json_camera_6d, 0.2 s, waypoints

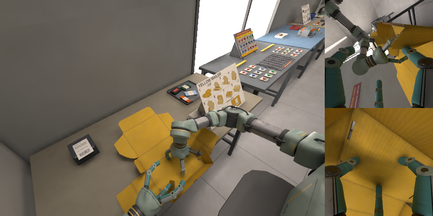R 87 273 740, 6 77 63, -78 43 -46, 98, tips 0 -57 147, 50 29 146, -48 28 146. L 25 276 570, 66 -44 61, 1 81 59, 120, tips 0 67 147, 59 -34 146, -59 -34 147. Base. Camera 703, -6 -77 -64
{"right": {"position": [0.087, 0.273, 0.740], "rotation": [0.627, 0.467, -0.624, -0.777, 0.433, -0.457], "gripper": 0.098, "thumb": [0.000, -0.057, 0.147], "index": [0.050, 0.029, 0.146], "middle": [-0.048, 0.028, 0.146]}, "left": {"position": [0.025, 0.276, 0.570], "rotation": [0.751, 0.384, -0.537, 0.005, 0.810, 0.586], "gripper": 0.120, "thumb": [0.000, 0.067, 0.147], "index": [0.059, -0.034, 0.146], "middle": [-0.059, -0.034, 0.147]}, "base": [0.000, 0.000, 0.000]}

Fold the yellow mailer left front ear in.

{"right": {"position": [0.089, 0.282, 0.748], "rotation": [0.627, 0.467, -0.624, -0.777, 0.438, -0.453], "gripper": 0.104, "thumb": [0.000, -0.060, 0.147], "index": [0.052, 0.030, 0.147], "middle": [-0.052, 0.030, 0.146]}, "left": {"position": [-0.007, 0.302, 0.550], "rotation": [0.751, 0.381, -0.539, 0.008, 0.811, 0.585], "gripper": 0.120, "thumb": [0.000, 0.068, 0.147], "index": [0.059, -0.035, 0.146], "middle": [-0.059, -0.034, 0.147]}, "base": [0.000, 0.000, 0.000]}
